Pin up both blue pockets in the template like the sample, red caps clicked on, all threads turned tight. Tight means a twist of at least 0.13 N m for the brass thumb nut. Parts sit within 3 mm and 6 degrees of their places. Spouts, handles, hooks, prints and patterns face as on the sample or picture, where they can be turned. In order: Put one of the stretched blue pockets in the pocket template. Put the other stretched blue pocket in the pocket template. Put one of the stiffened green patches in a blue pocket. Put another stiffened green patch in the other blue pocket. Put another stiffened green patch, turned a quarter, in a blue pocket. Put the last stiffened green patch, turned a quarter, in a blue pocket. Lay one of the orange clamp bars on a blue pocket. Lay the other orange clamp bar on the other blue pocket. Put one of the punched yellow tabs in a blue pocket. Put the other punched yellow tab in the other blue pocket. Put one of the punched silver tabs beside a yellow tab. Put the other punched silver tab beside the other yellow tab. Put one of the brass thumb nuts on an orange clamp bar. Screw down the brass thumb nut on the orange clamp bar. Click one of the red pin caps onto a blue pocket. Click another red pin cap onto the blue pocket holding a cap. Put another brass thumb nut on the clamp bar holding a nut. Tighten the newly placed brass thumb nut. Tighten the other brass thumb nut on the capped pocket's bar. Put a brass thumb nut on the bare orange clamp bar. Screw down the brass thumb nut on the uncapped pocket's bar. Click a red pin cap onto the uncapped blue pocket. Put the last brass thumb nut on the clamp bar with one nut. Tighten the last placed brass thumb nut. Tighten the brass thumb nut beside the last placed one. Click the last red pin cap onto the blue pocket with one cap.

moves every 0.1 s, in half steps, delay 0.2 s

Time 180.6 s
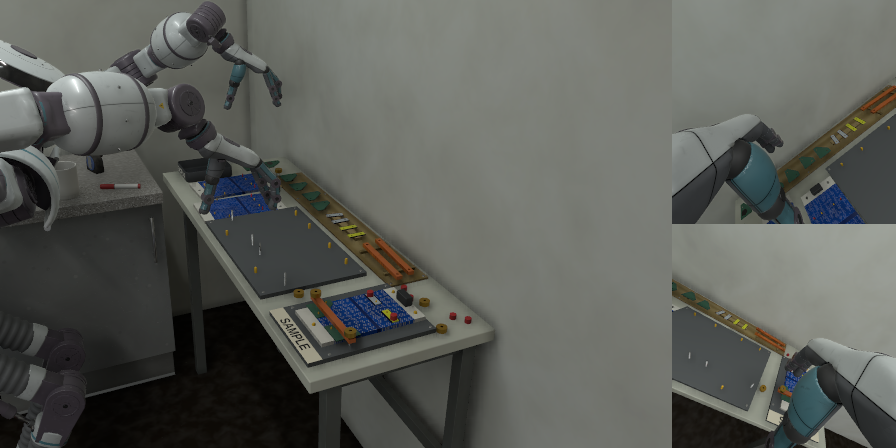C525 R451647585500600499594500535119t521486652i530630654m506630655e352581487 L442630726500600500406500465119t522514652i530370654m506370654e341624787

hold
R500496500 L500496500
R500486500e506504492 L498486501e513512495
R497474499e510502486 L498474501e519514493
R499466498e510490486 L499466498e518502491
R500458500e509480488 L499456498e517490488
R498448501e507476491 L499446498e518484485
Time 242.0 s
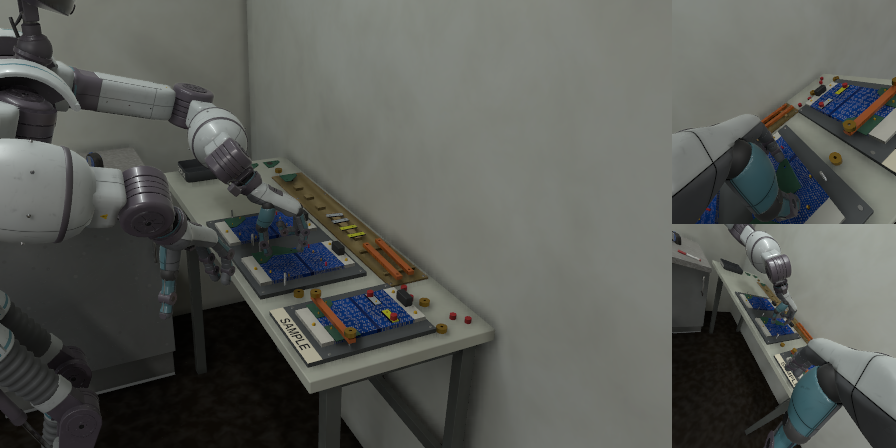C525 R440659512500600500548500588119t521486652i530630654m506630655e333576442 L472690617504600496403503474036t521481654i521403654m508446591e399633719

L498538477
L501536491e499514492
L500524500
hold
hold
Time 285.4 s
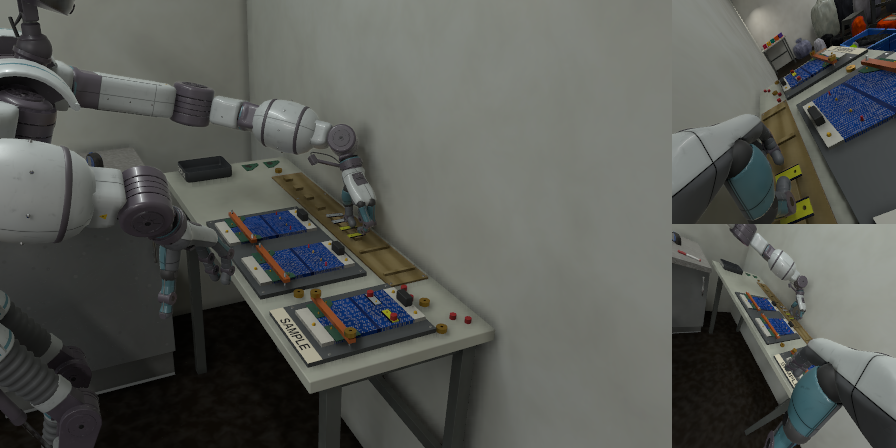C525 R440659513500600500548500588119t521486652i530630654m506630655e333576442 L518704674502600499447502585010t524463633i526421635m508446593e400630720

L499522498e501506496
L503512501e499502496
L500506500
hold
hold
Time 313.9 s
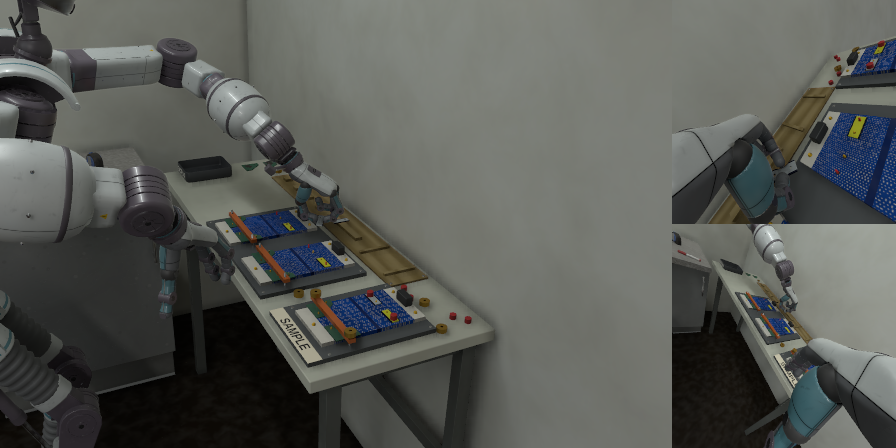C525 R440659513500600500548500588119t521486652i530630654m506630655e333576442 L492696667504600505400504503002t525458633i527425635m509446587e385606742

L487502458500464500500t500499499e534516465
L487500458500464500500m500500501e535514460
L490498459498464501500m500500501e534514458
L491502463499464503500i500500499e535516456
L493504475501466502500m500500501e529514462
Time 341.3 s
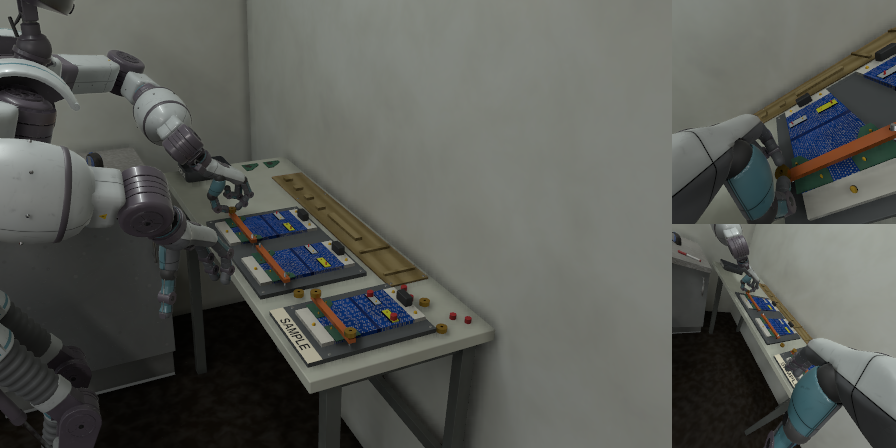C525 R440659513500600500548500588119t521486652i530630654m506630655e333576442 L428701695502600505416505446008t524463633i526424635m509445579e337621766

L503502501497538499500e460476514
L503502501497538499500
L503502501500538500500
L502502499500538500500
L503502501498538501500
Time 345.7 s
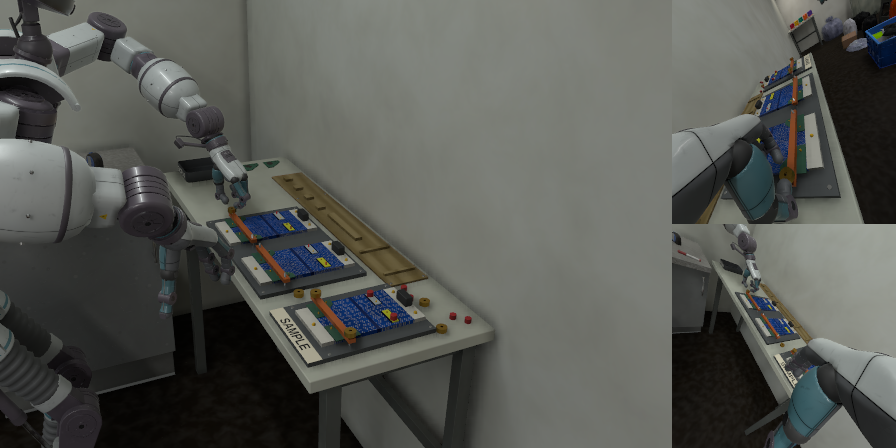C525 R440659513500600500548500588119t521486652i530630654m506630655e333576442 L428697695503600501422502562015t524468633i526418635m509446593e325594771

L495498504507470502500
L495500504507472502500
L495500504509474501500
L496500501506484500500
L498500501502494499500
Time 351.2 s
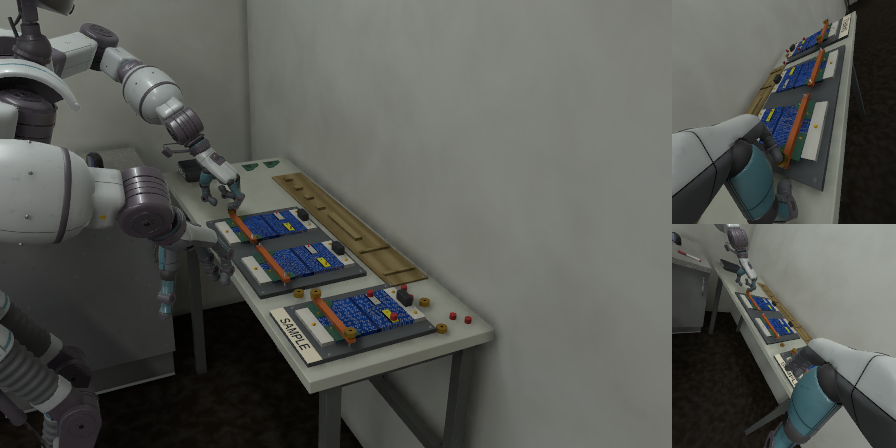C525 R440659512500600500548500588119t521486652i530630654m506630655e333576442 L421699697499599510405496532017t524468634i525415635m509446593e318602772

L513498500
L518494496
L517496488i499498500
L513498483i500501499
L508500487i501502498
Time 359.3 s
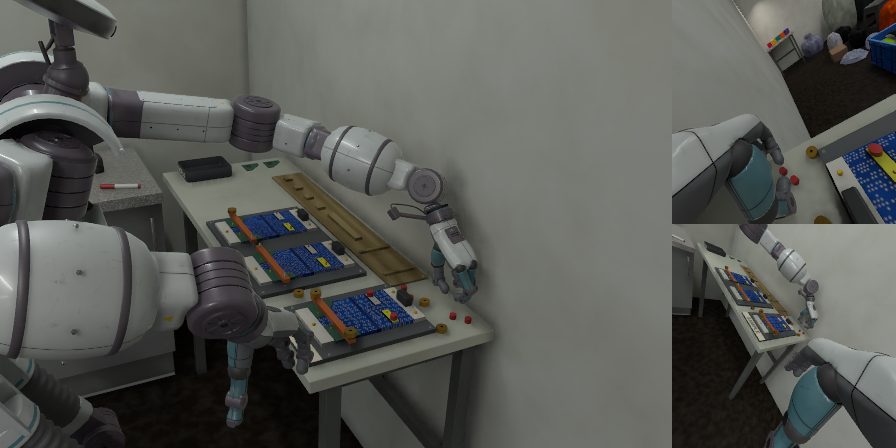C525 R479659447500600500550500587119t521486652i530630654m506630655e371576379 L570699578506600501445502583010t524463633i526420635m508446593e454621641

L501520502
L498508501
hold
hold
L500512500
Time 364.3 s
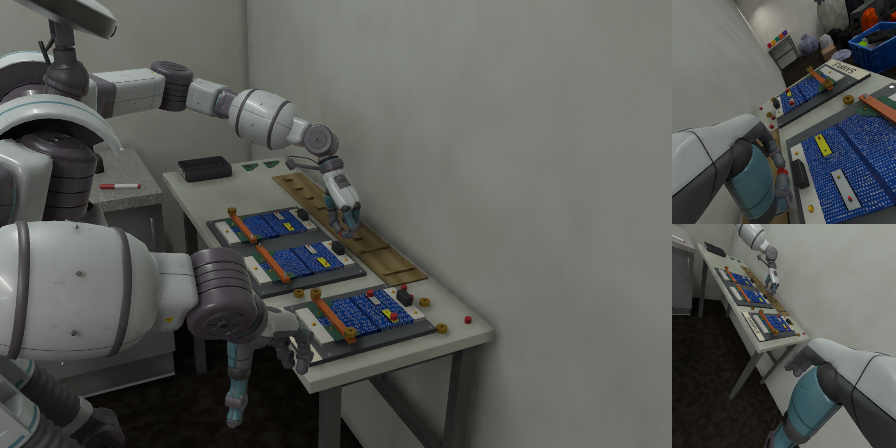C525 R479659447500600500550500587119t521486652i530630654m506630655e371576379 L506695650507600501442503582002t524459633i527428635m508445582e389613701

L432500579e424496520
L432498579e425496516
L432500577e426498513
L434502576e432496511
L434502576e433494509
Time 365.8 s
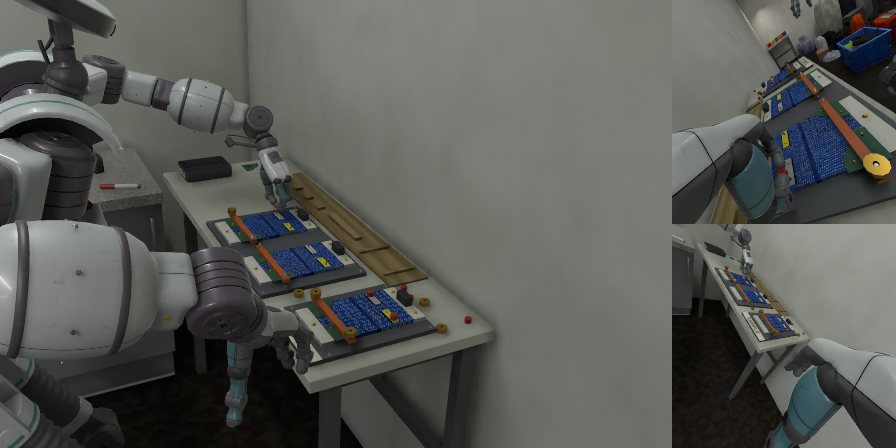C525 R479659447500600500550500587119t521486652i530630654m506630655e371576379 L460701701505600500441503581002t524459633i527428635m508445582e341612709

hold
hold
hold
L498500501499500498500
L498502501501498496500
L498504501
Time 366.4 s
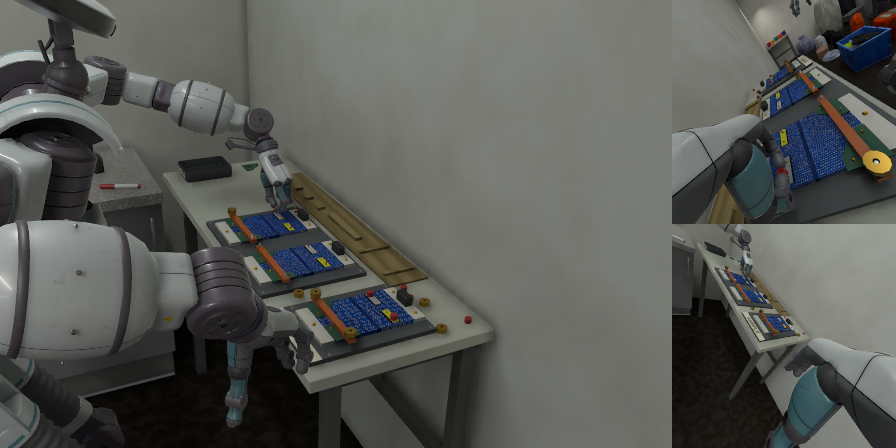C525 R479659447500600500550500587119t521486652i530630654m506630655e371576379 L460702701505600500441503581002t524459633i527428635m508445582e342612709

L500506500
L500506500
L502508499
L502510499
L500510500
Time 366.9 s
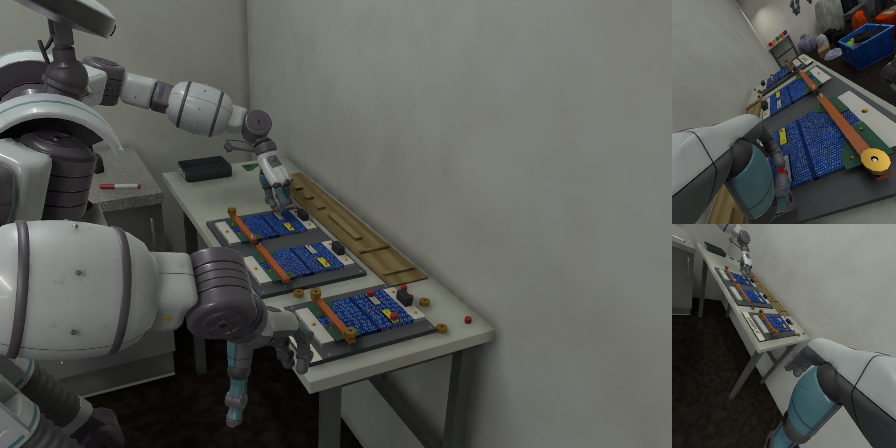C525 R479659447500600500550500587119t521486652i530630654m506630655e371576379 L460703701507600500440504580002t524459633i527428635m508445582e341613709

L500506500
L500502500
hold
hold
Lt501492498i501508496m500500501
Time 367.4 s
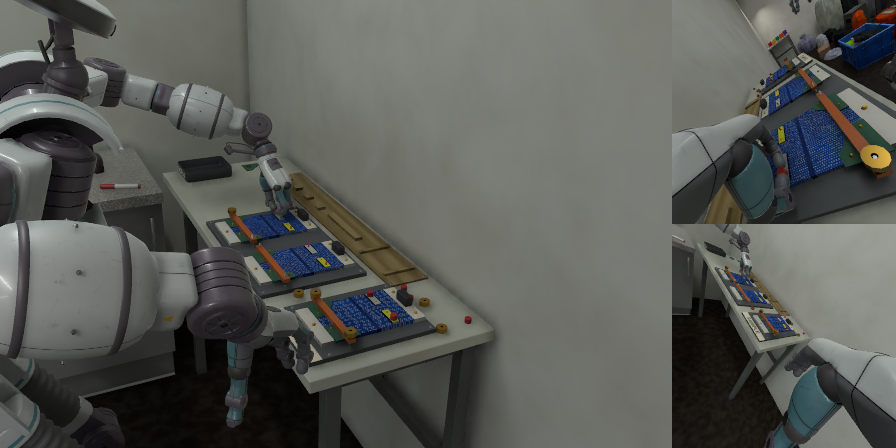C525 R479659447500600500550500587119t521486652i530630654m506630655e371576379 L460705701507600500440504580002t524459633i527428635m508445582e341614709

L500502500t502486494i503514492
L500508500t503480490i504519488m500500499
L500512500m500499498
L500518500m500499497
L500526500
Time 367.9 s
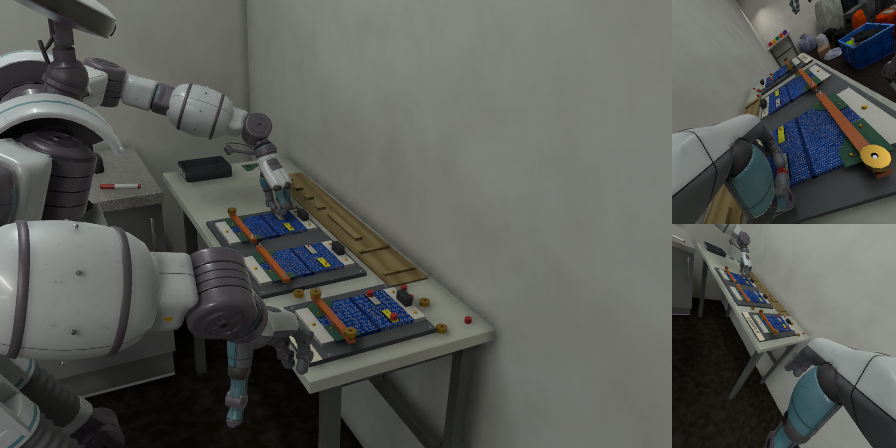C525 R479659447500600500550500587119t521486652i530630654m506630655e371576379 L460705701507600500440504580001t524458633i527428635m508445583e341614709

L498530501t503480491m500500498
L498534501
L498536501
L498538501t503479491i503519491
hold
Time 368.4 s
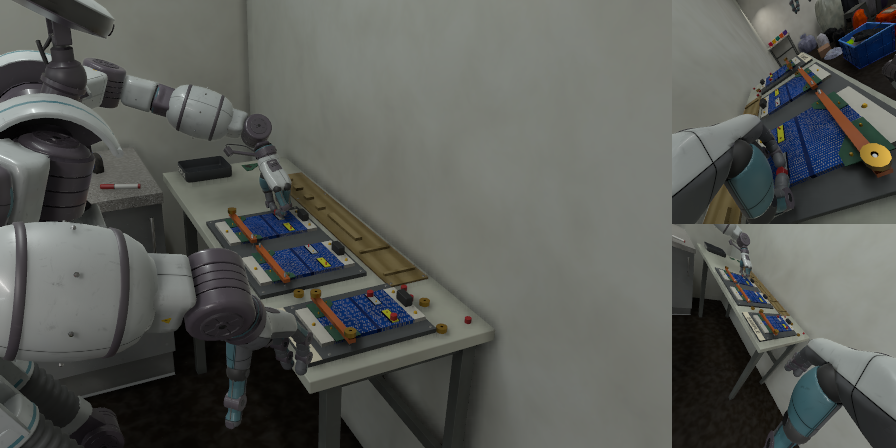C525 R479659447500600500550500587119t521486652i530630654m506630655e371575379 L460706701508600500440504580002t524458632i528428634m508444579e342614709

L498532501
L498524501e507496502
L498514501e503494501
L498504501
L498498501
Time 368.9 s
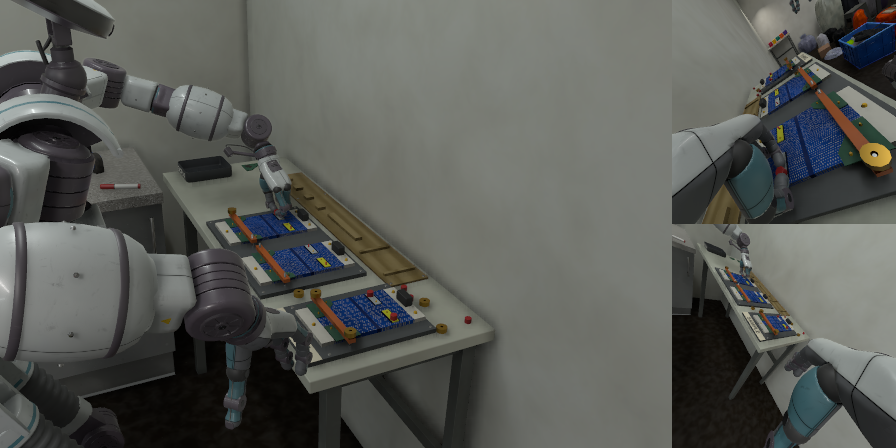C525 R479659447500600500550500587119t521486652i530630654m506630655e371576379 L460706701508600500440504580001t523458632i528428634m508445579e342614709

L500496500
hold
Lt503484491i503516490m500499499
Lt503488494i502513493m500499498
Lt502492496i501508495
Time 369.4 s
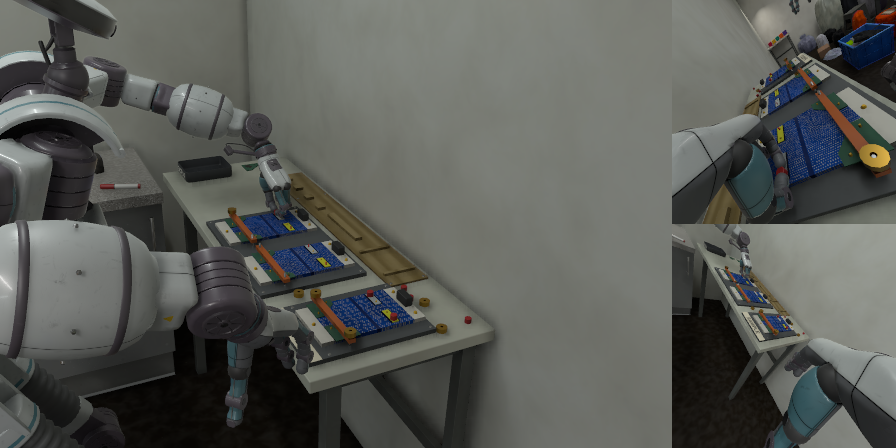C525 R479659447500600500550500587119t521486652i530630654m506630655e371576379 L460705701507600500440504580001t523457633i527428636m508445579e341613709

Lt500497499i500503499m500501500
Lt499500500i501500500m500501502
Lt500501500i500499500
Li500499500m500500501
Lt500501500i499499500
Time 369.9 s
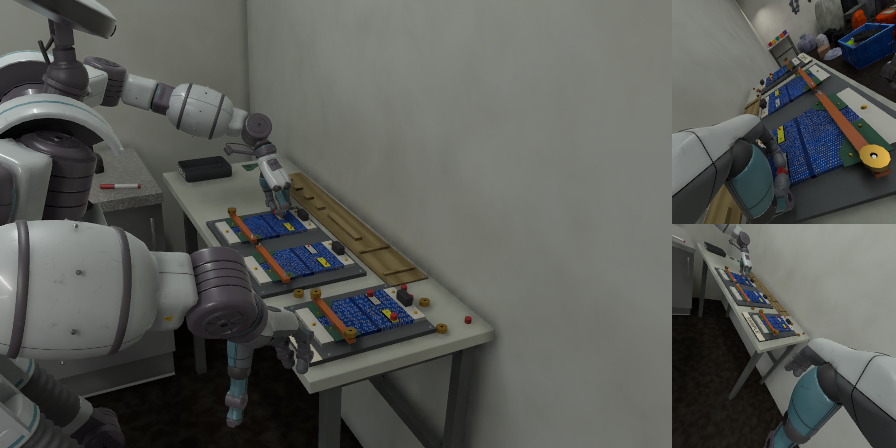C525 R479659447500600500550500587119t521486652i530630654m506630655e371576379 L460705701507600500440504580002t523459634i528427636m509445578e341613709

Lt500503500i500497500
Lt500506500i499492499m500501504
Lt501506500m500501508
Lt501502500i499496500m500502509
L500498500i499500500m500500508
L500482500m500500506
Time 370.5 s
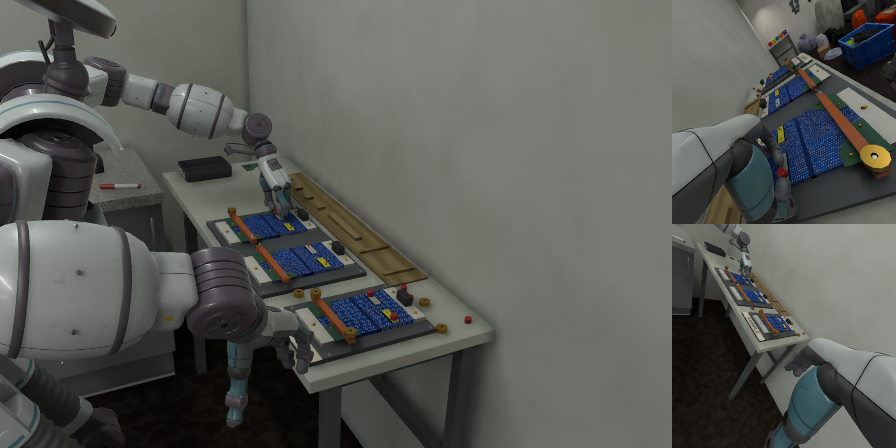C525 R479659447500600500550500587119t521486652i530630654m506630655e371576379 L460705701507600500440504580012t523465633i526419635m508446585e341613709

L503464497m500499504
L519456476
L539460454
L557474440e543492502
L566492430
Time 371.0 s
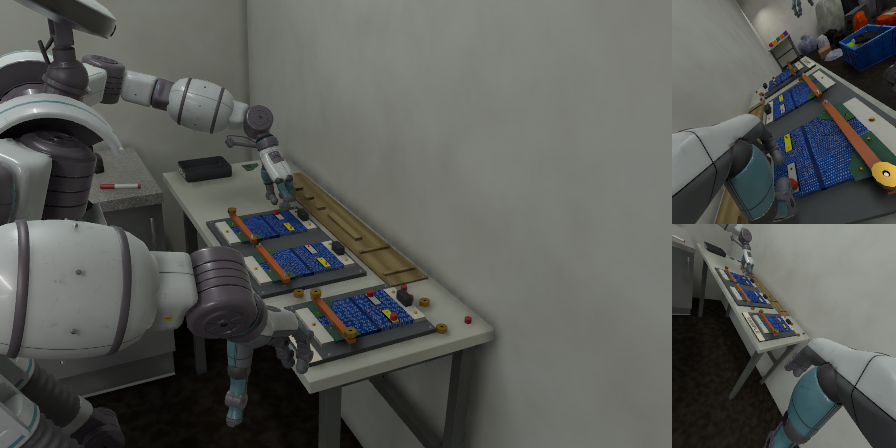C525 R479659447500600500550500587119t521486652i530630654m506630655e371576379 L463698697507600500440504580011t524464633i526420636m508446592e341612709

L568502427
L566502428
L564500429e564502494
L565498426501498497500e565500492
L567498425e566502489
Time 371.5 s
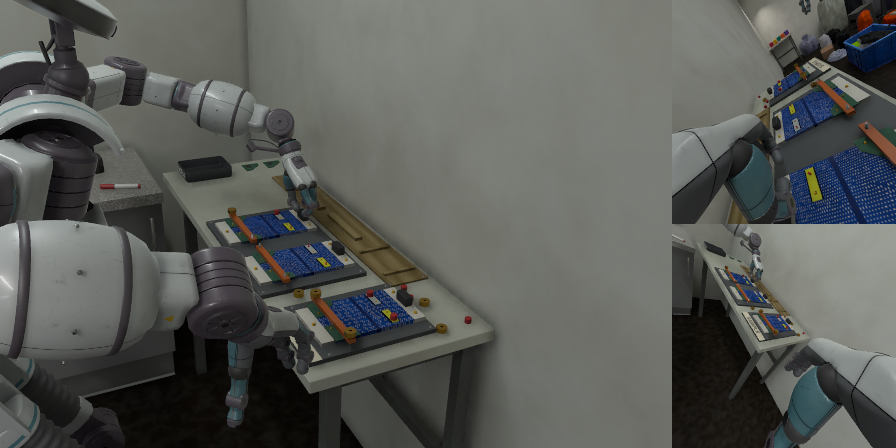C525 R479659447500600500550500587119t521486652i530630654m506630655e371576379 L480696679507600500440504580011t524464633i526420636m508446593e356612709

L567500425e569504486
L566502428e575502484
L566498428e572500481
L566500428502498499500e575500478
L568498427e574502474
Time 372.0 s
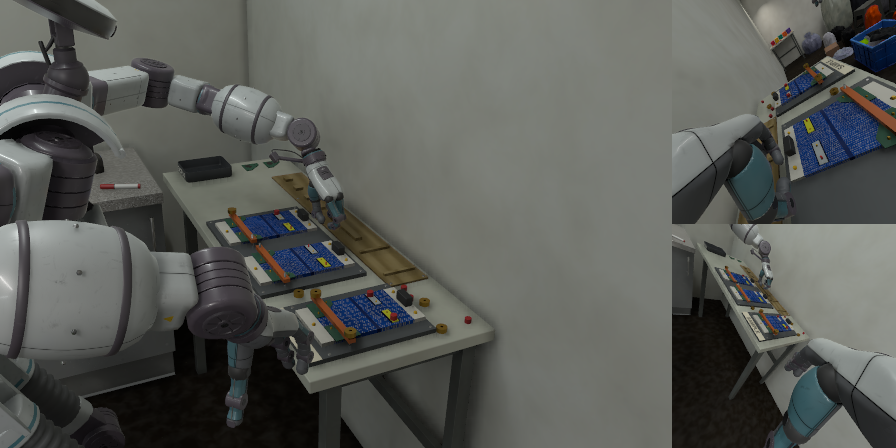C525 R479659447500600500550500587119t521486652i530630654m506630655e371576379 L499696659507600501440504580011t524464633i526420636m508446593e375613706

L565502426e575502471
L567498425e576496469
L566500428e575498465
L566500428501500497500e573500461
L566500428e572500458
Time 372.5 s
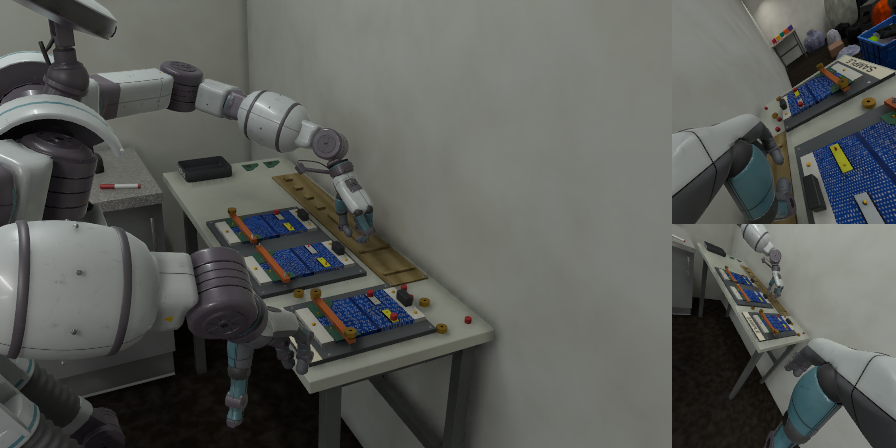C525 R479659447500600500550500587119t521486652i530630654m506630655e371576379 L517696640507600502439503579011t524464633i526420636m508446593e397613698

L565502426e573502453
L567498425e570500452
L565500426501498497500e571502448
L566500428e567504444
L566496428e568502440
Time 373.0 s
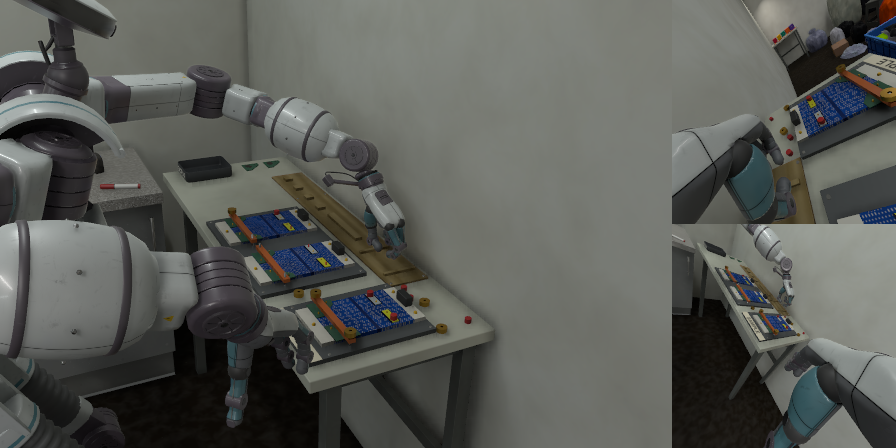C525 R479659447500600500550500587119t521486652i530630654m506630655e371576379 L535696621508600502439503579011t524464633i526420636m508446593e417613686

L563502427e567504436
L565500426e563504433
L568500427501498497500e561506427
L565502426e560508424
L566500428e557508421
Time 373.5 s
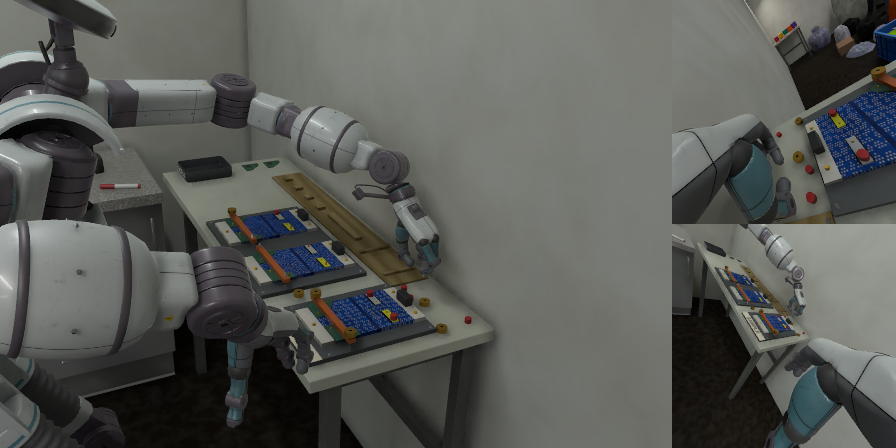C525 R479659447500600500550500587119t521486652i530630654m506630655e371576379 L554695601508600503438503579011t524464633i526420636m508446593e436614669

L564500429e555510415
L561498432
L556500438501498497500
L545510448
L537516460
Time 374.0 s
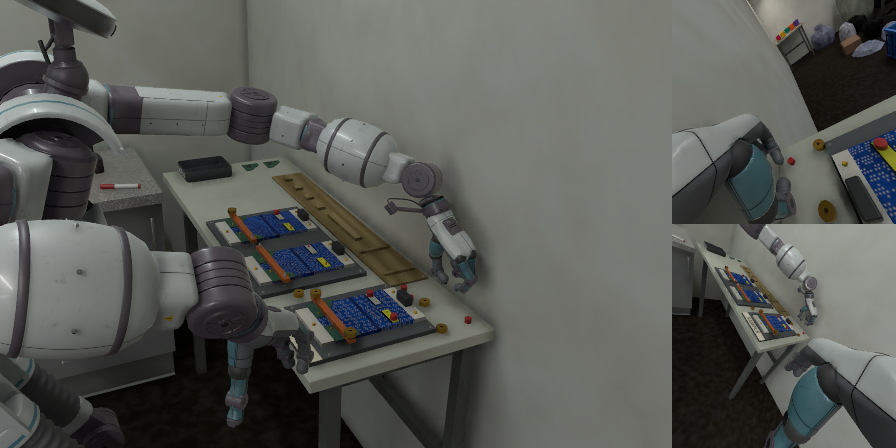C525 R479659447500600500550500587119t521486652i530630654m506630655e371575379 L571695583508600503438503578011t524464633i526420636m508446593e451617647

L527532474
L519542481
L509546490
L504536499
L500522500e496522495
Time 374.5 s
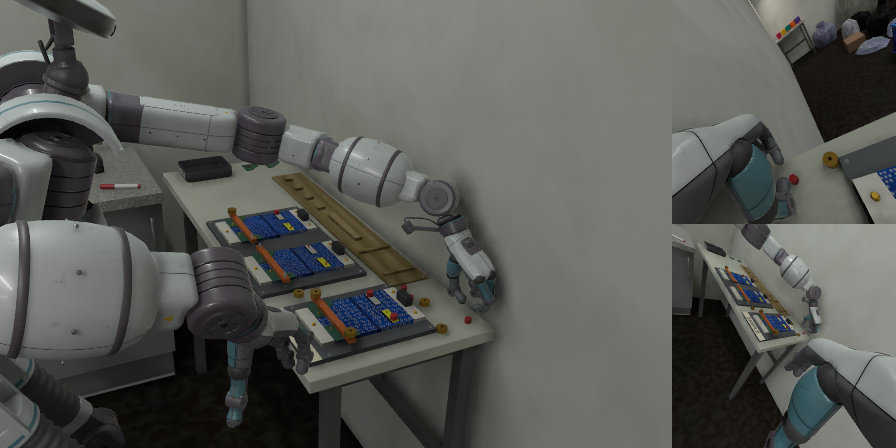C525 R479659447500600500550500587119t521486652i530630654m506630655e371575379 L579703574509600503437503578011t524464633i526420636m508446593e457623630

hold
hold
hold
L498514501
L499524503
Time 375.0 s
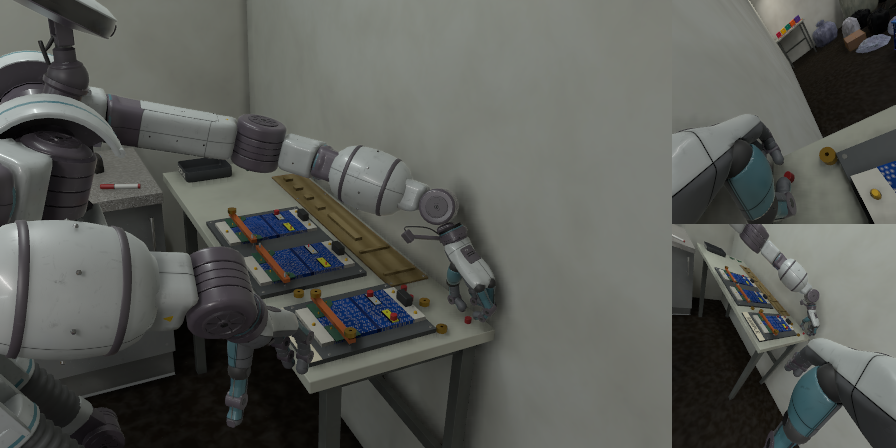C525 R479659447500600500550500587119t521486652i530630654m506630655e371576379 L579707574509600504437503578011t524464633i526420636m508446593e457628628

L501524502
L503514501502500499500
L500508500
hold
hold
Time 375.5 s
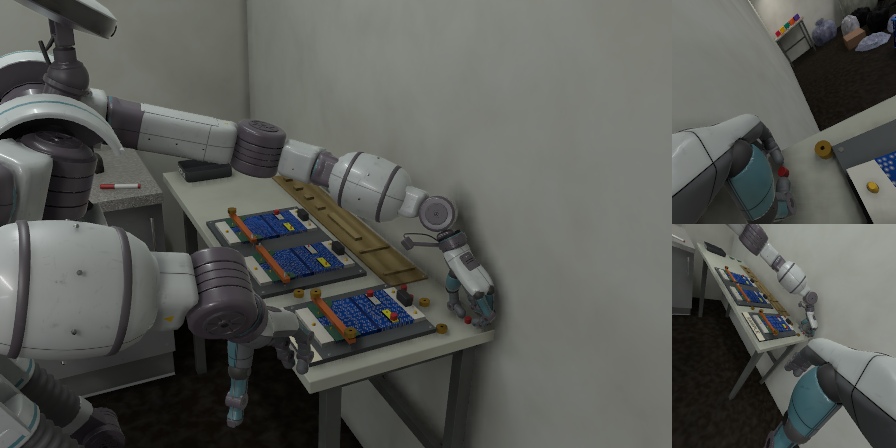C525 R479659447500600500550500587119t521486652i530630654m506630655e371576379 L579711574509599504437502578011t524464633i526420636m508446593e457630626

Lt500499500i500502500
Lt501496500i501505500
Li501505500
Lt500497500i501505500
Lt500497500i501505500
Li500505500
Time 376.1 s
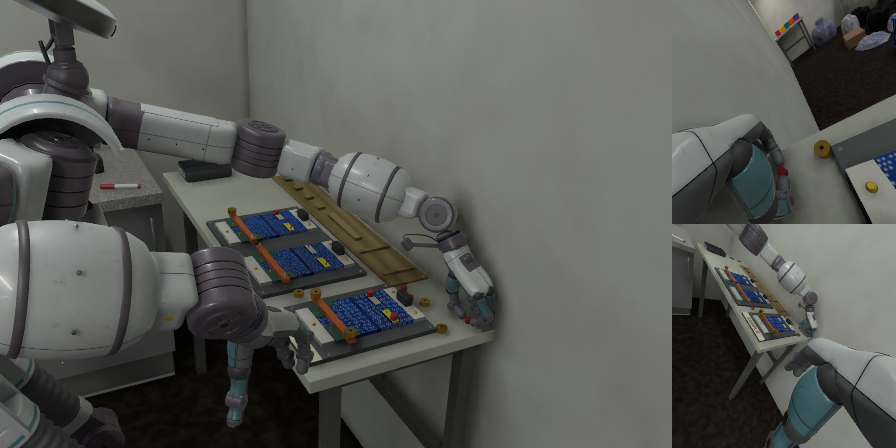C525 R479659447500600500550500587119t521486652i530630654m506630655e371576379 L579711574509599504437502578006t524461633i527424636m508446593e457630626

Lt500501500i500501500
Lt500499498i500502498m500500499
Lt500498498m500501496
Lt500496498i500504498
Li500503499m500500496
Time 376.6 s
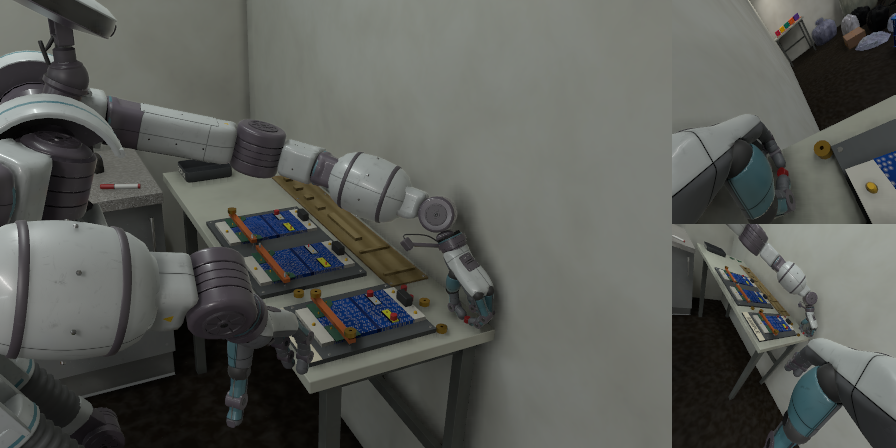C525 R479659447500600500550500587119t521486652i530630654m506630655e371576379 L579711574509599504437502578004t524461633i527428636m508446592e457630626

Lm500500496
Lm500500496
Lm500500496
hold
L500498500m500499498
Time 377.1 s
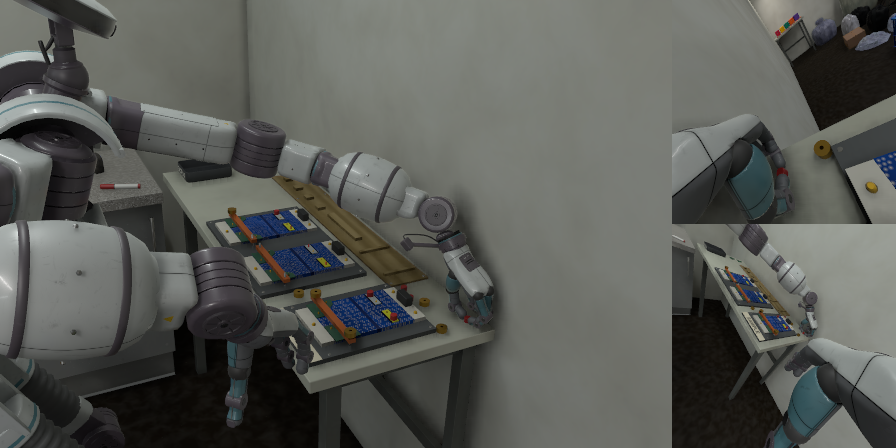C525 R479659447500600500550500587119t521486652i530630654m506630655e371576379 L579711574509599504437502578002t524460633i527428635m509446586e457630626

L500482500
L499460503
L489436512
L475428526e485452567
L455444546e472456590
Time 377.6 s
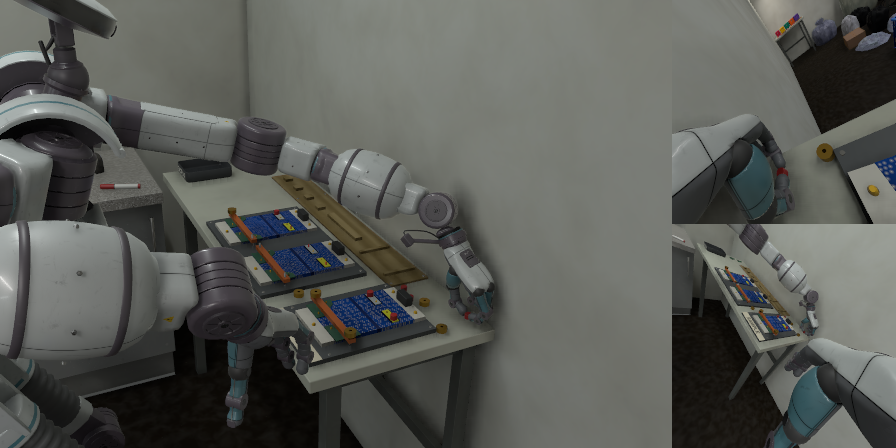C525 R479659447500600500550500587119t521486652i530630654m506630655e371576379 L579707574509599505437502578003t524460633i527428635m509445583e457628628

L439468562498502501500e458472602
L429490570e449486603
L430498571499502503500e446490593
L428502572e442494588
L430500571e438494583
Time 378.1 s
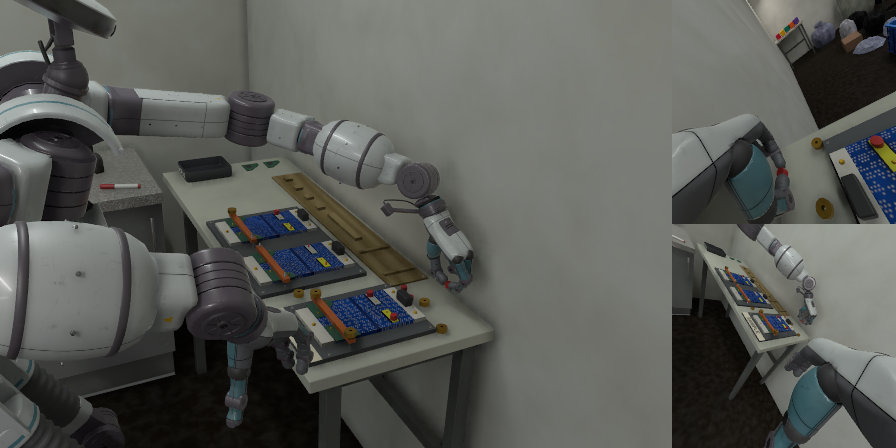C525 R479659447500600500550500587119t521486652i530630654m506630655e371576379 L567695586510599504438503578003t524460633i527428635m509445583e448619652

L427500570e436496578
L427502570499502503500e434496572
L428504572e433498568
L430504571e430498565
L428504572e428498561
